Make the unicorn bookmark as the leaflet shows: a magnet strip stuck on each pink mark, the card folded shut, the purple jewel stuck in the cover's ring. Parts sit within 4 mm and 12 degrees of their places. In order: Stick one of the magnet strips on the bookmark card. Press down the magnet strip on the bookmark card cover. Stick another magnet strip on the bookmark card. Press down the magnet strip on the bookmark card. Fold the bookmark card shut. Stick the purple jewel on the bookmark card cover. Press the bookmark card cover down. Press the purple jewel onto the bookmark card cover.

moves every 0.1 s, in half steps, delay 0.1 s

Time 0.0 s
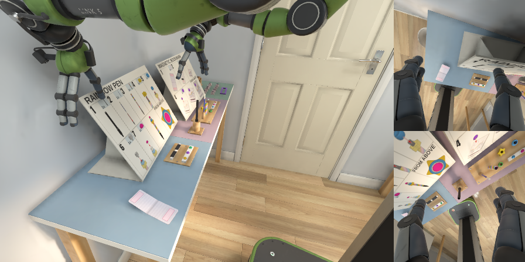C530 R496553459496600500572503570126t500425646i512574647m488574647e582498422 L431553367497600503508497600126t500575645i512426647m488426647e512487317

R503498500 L503498500
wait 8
R502498497 L504498498502502501500
R505494494502494504500 L510496497501514506500
R510490490506484509500 L520494497503532512500
R518484483509474514500 L536494499503564522500
R524480478514464518500 L553494500505592534500t500496500i500504500m500504500
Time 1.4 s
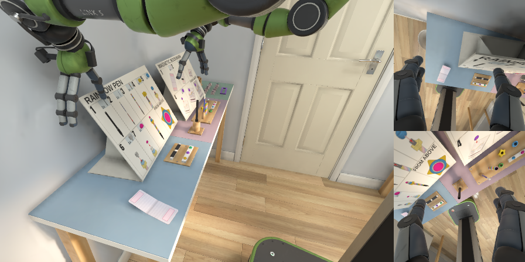C530 R496552459494600501569503572126t500425646i512574647m488574647e583499421 L432553367495600504515497599126t500575645i512426647m488426647e514488316

R528476473517458520500 L566496499503610540500t500488500i500512500m500512500
R530478470520454523500 L571500499497616543500t500488500i500512500m500512500
R530480467523452522500 L572504501492614544500t500489500i500511500m500511500
R531484466524452521500 L572510501486608545500t500489500i500511500m500511500
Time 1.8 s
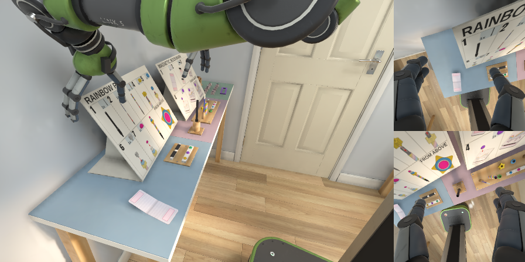C530 R499549455482598508552503585126t500425646i512574647m488574647e589503416 L441552367479597513565504576112t500565646i512436647m488436647e522495314

R532486464526452519500 L574514501482606547500t500489500i500511500m500511500
R534488465527452518500 L577520498477608550500t500489500i500511500m500511500
R535488464528454516500 L581522499471608551500t500489499i500511499m500511499
R535490464528454516500 L583526500467608553500t500489496i500511495m500511495
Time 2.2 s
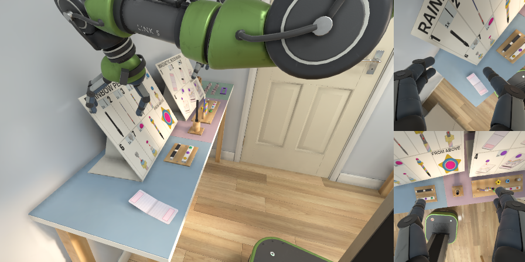C530 R504547450468594515527494596126t500425646i512574647m488574647e597508410 L452554367464590523592530525088t500553646i512448647m488448647e534503313

R536492462529456514500 L586528499462604554500t500489491i500512490m500512490
R535496461528456513500 L586532499459602554500t500486485i500513485m500513485
R536498459529456512500 L587534498455600553500t500488487i500511488m500511488
R537500458530456510500 L587538498451600551500t500489492i500511493m500511493
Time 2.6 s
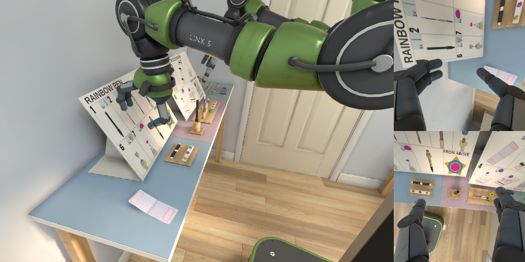C530 R509545444456587520503479598126t500425646i512574647m488574647e606511404 L465559367453583531575556464057t500538638i512464638m488464638e550509309

R538502456533456510500 L590540497447600553500t500490497i500510498m500510498
R539502455532456507500 L591544499445602553500t500489499i500512499m500512499
R542504454534454505500 L592544497443600552500t500497499i500502499m500502499
R543504453532454504500 L590544497444598551500t500491496i500506498m500506498
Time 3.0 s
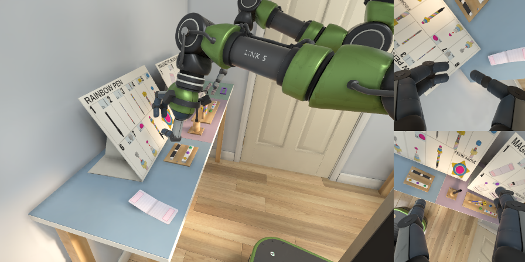C530 R514546437446581523481461590126t500425646i512574647m488574647e614513398 L479565367449577537523554419031t500525630i512477631m488477631e566513301

R543508453533452502500 L587544498444594548500t500497500i500502500m500502500
R542508451532452501500 L584544498445594546500t500492497i500506498m500506498
R541508453530454500500 L584546498443596545500t500500502i500502501m500502501
R541508453527454498500 L586548499443600545500t500497499i500503499m500503499
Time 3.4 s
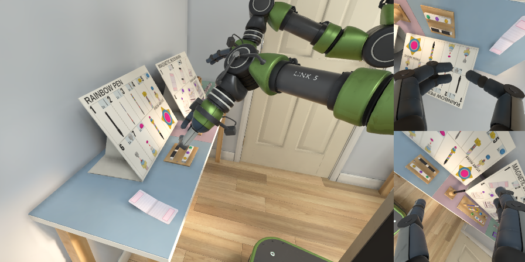C530 R521546429438576522459445573126t500425646i512574647m488574647e624513392 L493572366449576541462523410021t500519628i512481630m488481630e577513289

R542508454527452498500 L586548499443604545500t500492496i500506498m500506498
R543510453526452495500 L586546499443606545500t500499500i500501500m500501500
R542508454526450495500 L581544499446604542500t500496499i500503500m500503500
R539508455524450495500 L576542499450602540500t500505504i500497502m500497502
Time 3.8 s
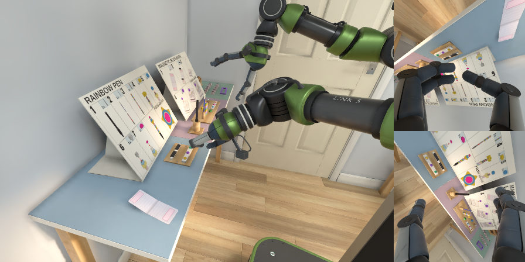C530 R527548422434573517442436550126t500425646i512574647m488574647e632513389 L507580366454577544418483445010t500513626i512486628m488486628e581511278

R540506457521450496500 L573540500453602539500
R537506461521452496500 L568538499457602537500
R528502469515460496500 L556530499466582529500
R518500479511472498500 L537520498478556519500
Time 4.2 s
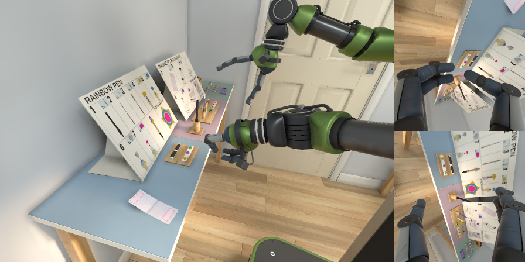C530 R533549414433574507429433524126t500425646i512574647m488574647e639512387 L519587367462580546411455506017t500517629i512483630m488483630e583509269

R511500488506484499500 L520510500490530510500
hold
hold
hold
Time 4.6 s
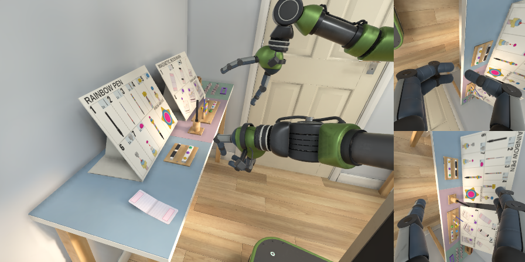C530 R536549411433574502426433511126t500425646i512574647m488574647e641511387 L524590366467582547420449532017t500518630i512483630m488483630e585508267

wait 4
R501498498
L500498500
hold
hold
L503498500
hold
hold
